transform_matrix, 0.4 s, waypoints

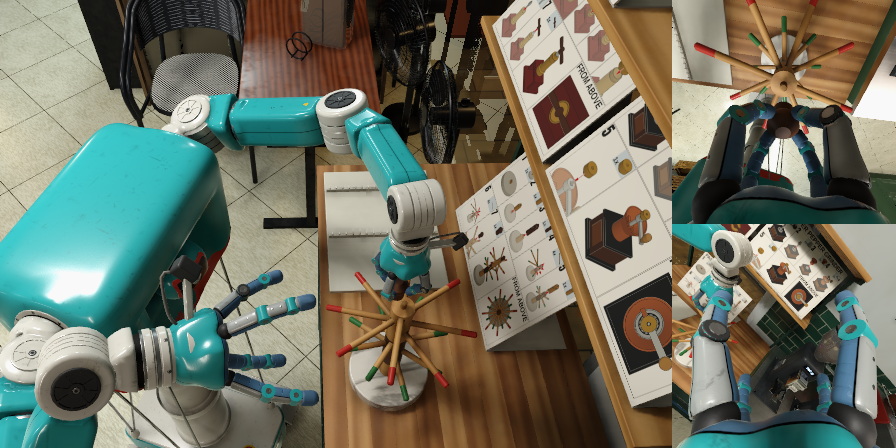R 422 -204 1489, 78 58 -24, 58 -81 -8, 126, tips 0 -73 123, 72 0 123, 0 72 123, -72 0 123. L 510 63 1229, 0 1 -100, 96 -29 0, 30, tips 0 20 123, 22 0 123, 0 -23 122, -22 0 122. Base. Camera 543 -460 2054, -17 59 -79, 95 31 2
right matrix: 0.236 0.577 0.782 0.422 0.075 -0.813 0.577 -0.204 0.969 -0.078 -0.236 1.489; gripper: 0.126; thumb: 0.000 -0.073 0.123; index: 0.072 0.000 0.123; middle: 0.000 0.072 0.123; ring: -0.072 0.000 0.123
left matrix: 0.290 0.957 -0.001 0.510 0.957 -0.290 0.008 0.063 0.007 -0.003 -1.000 1.229; gripper: 0.030; thumb: 0.000 0.020 0.123; index: 0.022 0.000 0.123; middle: 0.000 -0.023 0.122; ring: -0.022 0.000 0.122
base: 0.000 0.000 0.000

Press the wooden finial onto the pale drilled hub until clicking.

right matrix: 0.236 0.577 0.782 0.422 0.076 -0.813 0.577 -0.203 0.969 -0.077 -0.236 1.489
left matrix: 0.282 0.959 -0.009 0.515 0.959 -0.282 0.002 0.066 0.000 -0.009 -1.000 1.221; gripper: 0.015; thumb: 0.000 0.004 0.115; index: -0.002 0.000 0.110; middle: 0.000 0.000 0.111; ring: 0.001 0.000 0.111
